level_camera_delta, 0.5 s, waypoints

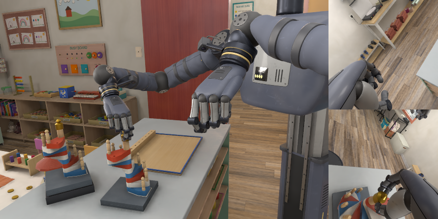R -150 307 824, 0 100 0, 51 0 -86, 22, tips 15 28 124, 24 66 125, 6 65 125, -10 40 66, -21 39 59. L 83 187 494, 0 100 0, 74 0 67, 9, tips 18 -30 106, 18 -64 107, 7 -44 74, -10 -40 66, -22 -39 59. Base. Camera 541, -1 26 96, 100 5 0

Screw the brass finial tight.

R500500501500528500482t501514496i499491498m500494498r500500497l501500497 L500500501500501500501t500500500i500500500m500500500r500500500l500499500 B500500500
